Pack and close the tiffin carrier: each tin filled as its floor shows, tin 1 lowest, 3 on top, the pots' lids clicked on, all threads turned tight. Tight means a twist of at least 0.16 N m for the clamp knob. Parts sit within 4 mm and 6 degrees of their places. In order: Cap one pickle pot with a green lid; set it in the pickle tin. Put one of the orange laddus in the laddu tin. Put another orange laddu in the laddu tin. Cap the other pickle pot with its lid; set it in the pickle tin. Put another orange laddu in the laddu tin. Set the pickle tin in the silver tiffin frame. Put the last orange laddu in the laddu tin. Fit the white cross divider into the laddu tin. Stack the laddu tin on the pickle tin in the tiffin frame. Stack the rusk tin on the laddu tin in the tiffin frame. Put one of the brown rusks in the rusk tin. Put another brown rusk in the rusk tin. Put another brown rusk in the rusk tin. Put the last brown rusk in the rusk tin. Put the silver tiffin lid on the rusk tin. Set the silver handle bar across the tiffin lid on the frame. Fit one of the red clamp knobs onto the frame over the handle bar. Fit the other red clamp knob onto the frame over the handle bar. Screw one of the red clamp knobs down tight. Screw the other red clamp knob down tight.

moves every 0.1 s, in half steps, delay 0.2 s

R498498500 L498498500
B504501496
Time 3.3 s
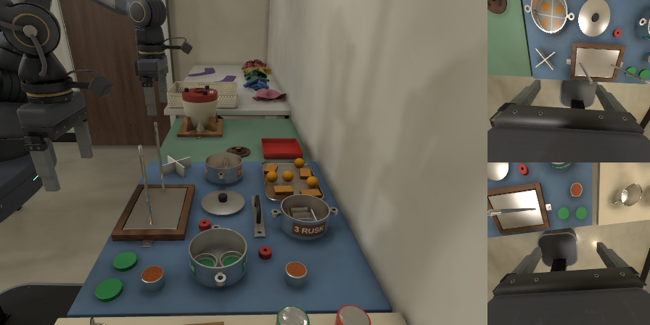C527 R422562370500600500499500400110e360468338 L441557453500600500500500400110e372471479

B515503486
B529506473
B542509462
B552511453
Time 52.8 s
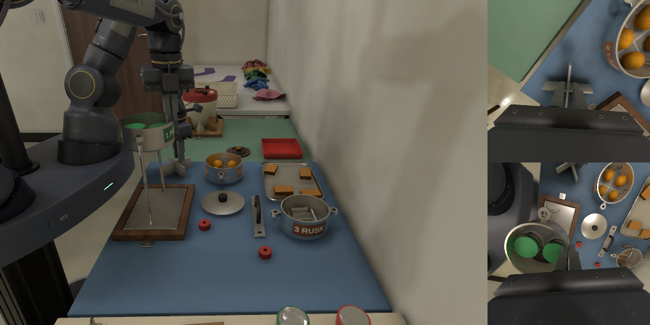C527 R456561426499600500594501535003e423483358 L446610481500600500564500423016e437474481

R497508499 L497506499
hold
hold
hold
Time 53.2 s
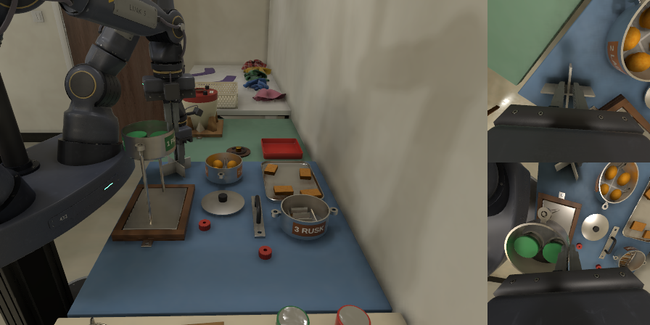C527 R456564426499600500594501535003e424484358 L445612481500600500564500423016e439475481

R497508499 L497498499500500500484
R497522499
R497544497
R497562499
R497578499500500500500
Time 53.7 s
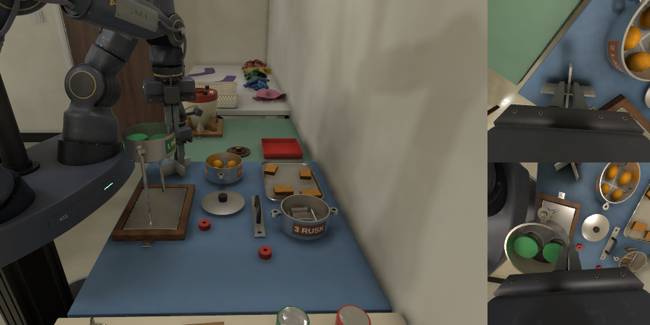C527 R456568426499600500594501535003e425485359 L445612481499600500564500423016e439475481

R497588499
R495588497
R496580499500500500500e530536515
R497566499e525532513
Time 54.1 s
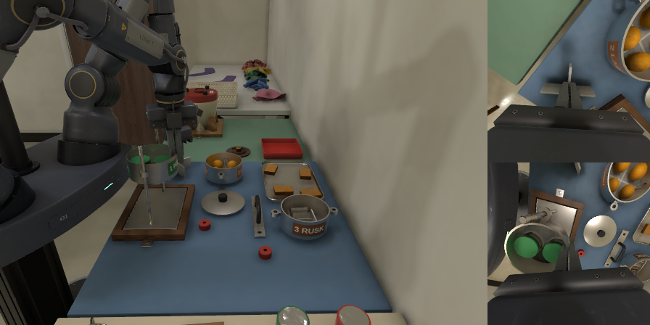C527 R456586426500600500594500535003e431491362 L445612481500600500564500423003e439475481

R497556499e521528512
R497542499e516522512
R497532499e511518509
R497522499e508512506
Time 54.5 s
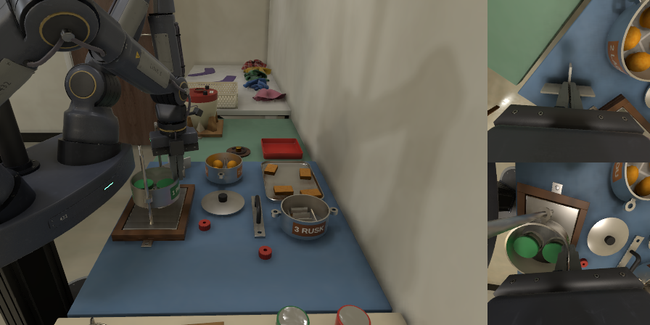C527 R455600426500600500594500535003e436497365 L445612481500600500564500423003e439475481

R497512499e506508504
R497502499e503504501
Re502504499
hold
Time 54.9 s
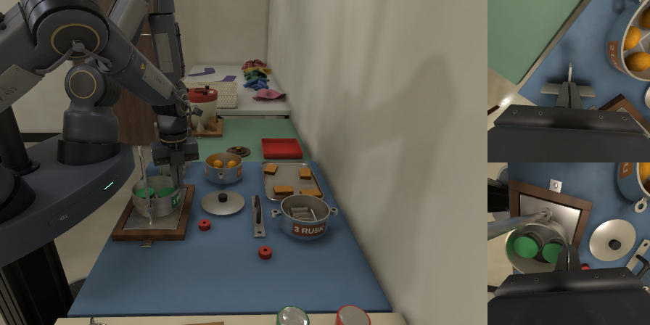C527 R456604426500600500594500535003e437499366 L445612481500600500564500423003e439475481

hold
R497498499500500500511 L499486498
L499470498
R497498499 L506446498500506500500
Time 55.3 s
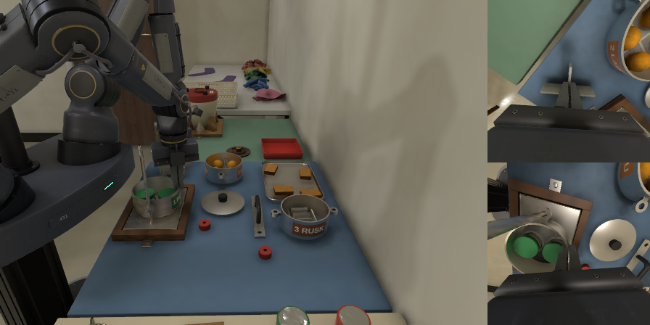C527 R456604426500600500594500535003e437499366 L446611481500600500564500423003e438475481

L517430494500514500500
L542424488500528500500
L566426483500540500500
L588444480500548500500
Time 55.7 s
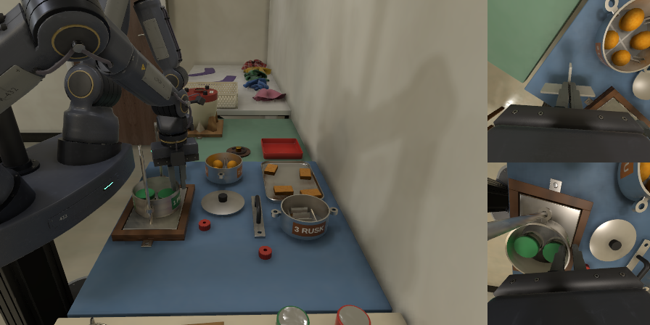C527 R455604426500600500594500535014e437499366 L450598480500600500555500417003e420467483

L600466476500554500500
L603490475500554500500
L600508476499548498500
L580518482499540498500
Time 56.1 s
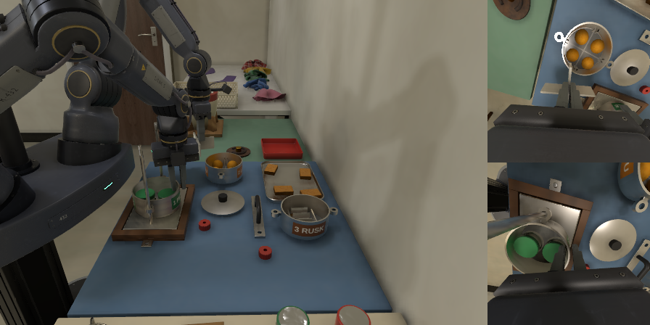C527 R456604426500600500594500535014e437499366 L474591475499600500516500401003e425468481

L559518487501530497500
L539514490501520497500
L523508493499512498500
L510502497500506500500
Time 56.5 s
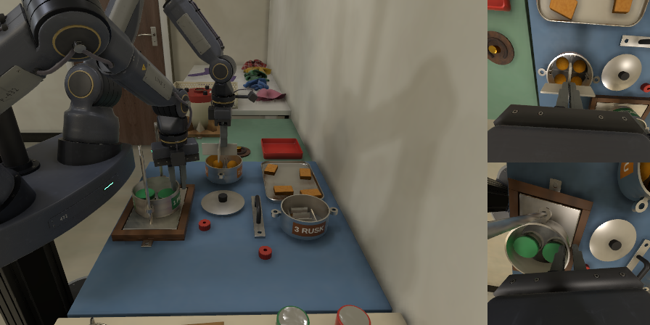C527 R456604426500600500594500535014e437499366 L485594472500600500497500400003e437473479

hold
L497498499
hold
hold
L496506499
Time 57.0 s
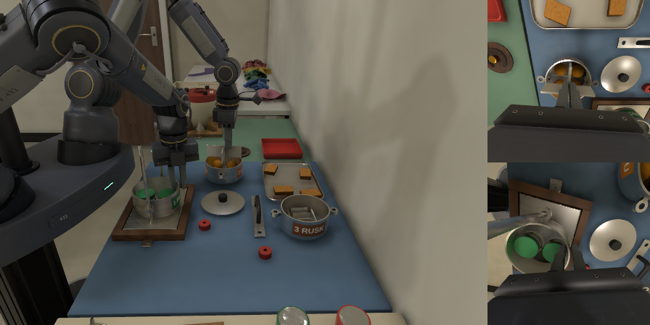C527 R456604426500600500594500535014e437499366 L487595472500600500494500400003e439474478

L496516499
L496528499
L498538501
L498542501
L497540499
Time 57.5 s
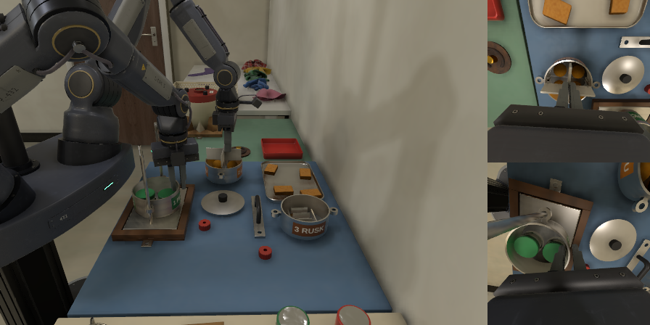C527 R456604426500600500594500535014e437499366 L486599472499600500494500400003e443477478

L497534499
L497526499
L497516499
L497510499
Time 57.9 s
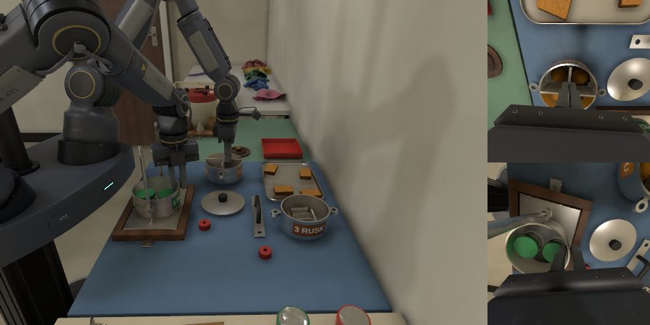C527 R456604426500600500594500535014e437499366 L486608472499600500494500400003e449481477

hold
hold
L499498498500500500511
hold
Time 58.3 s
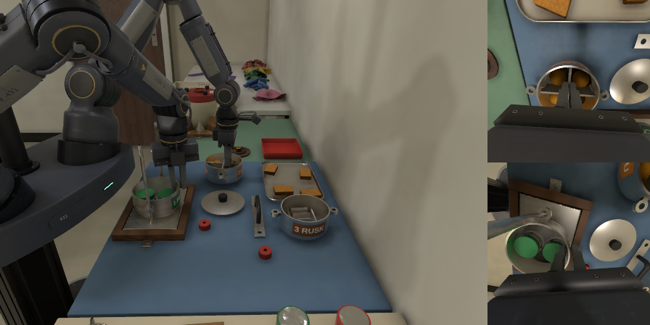C527 R456604426500600500594500535014e437499366 L486610472500600500494500400003e450482477

hold
hold
hold
hold
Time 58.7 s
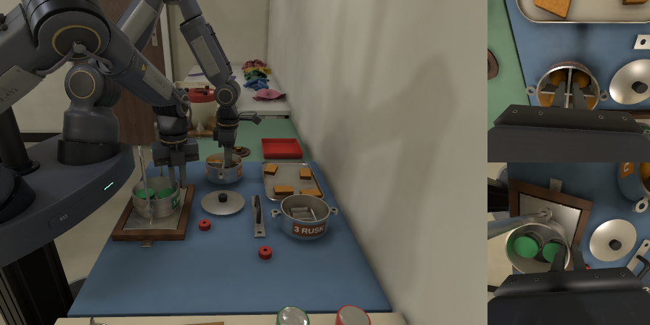C527 R456604426500600500594500535014e437499366 L487610472499600500494500400014e450482477

L497488499
L497474499
L497456499499506498500
L499450498500516500500
L505458496500538500500
L510474493500560500500
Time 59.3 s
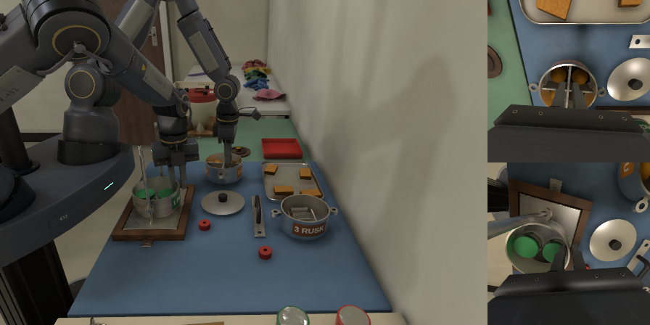C527 R456604426500600500594500535014e437499366 L486604472500600500491500400014e444478478

L512488492500576500500
L512494492500584500500
L513496489500588500500
L513496489500588500500
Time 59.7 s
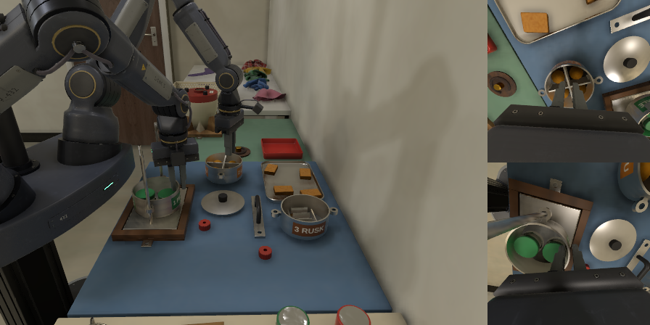C527 R456604426500600500594500535014e437499366 L489599471500600500447500415014e443478481

L513498489499588498500
L514498491499588498500
L511498490500588500500
L511496490500586500500
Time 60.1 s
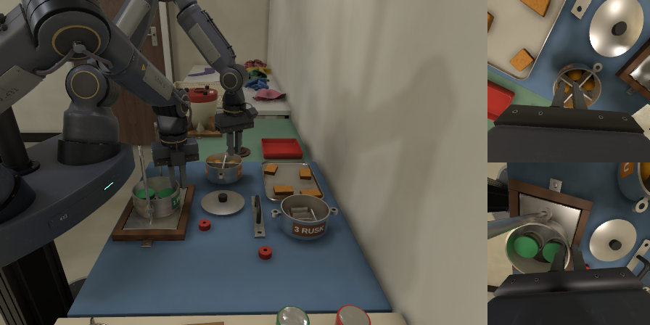C527 R456604426500600500594500535014e437499366 L492599469500600500407500464014e444480485

L511496490500576500500
L510496493499564498500
L506498494499544498500
L503498497502528499500
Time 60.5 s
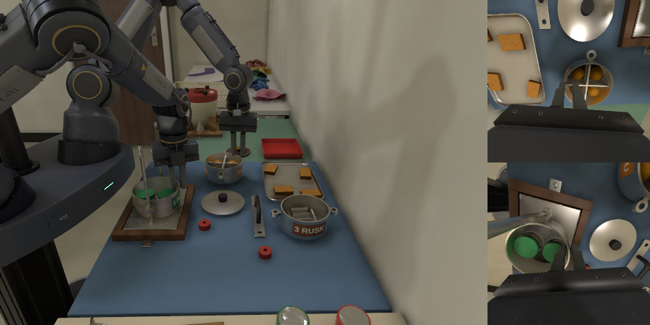C527 R456604426500600500594500535014e437499366 L495598467500600500403500523014e446482488

L499498498
L497498499500504500500
hold
L497498499
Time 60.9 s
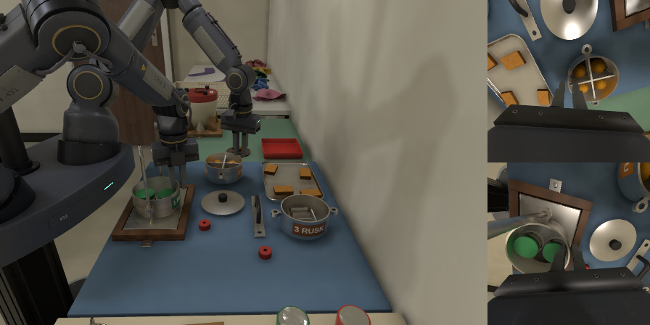C527 R456604426500600500594500535014e437499366 L496598467500600500408500540014e446483488

L497500499
L497508499
L499516498
L499528498499498498500
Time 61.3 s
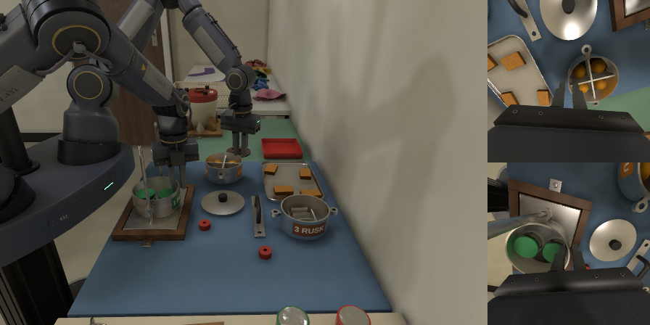C527 R456604426500600500594500535014e437499366 L496599467500600500408500540014e447483488

L499538498
L497538499
L497528499500500500500
L498518501
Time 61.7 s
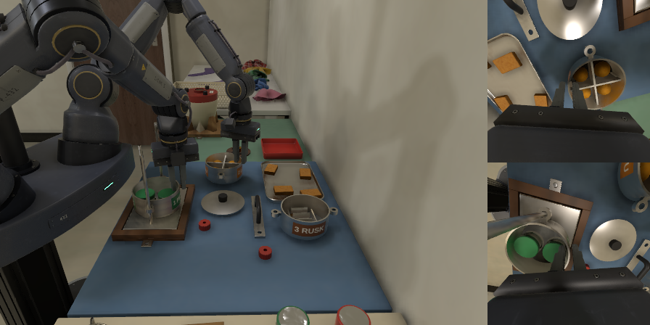C527 R456604426500600500594500535014e437499366 L496607466501600500408501539014e451487488

L498510501
L497504499
hold
hold
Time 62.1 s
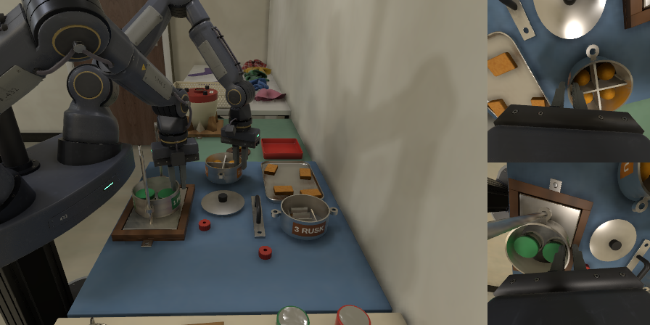C527 R456604426500600500594500535014e437499366 L496610467500600500408501539014e453489488

hold
L500498500500500500486
hold
L497498499
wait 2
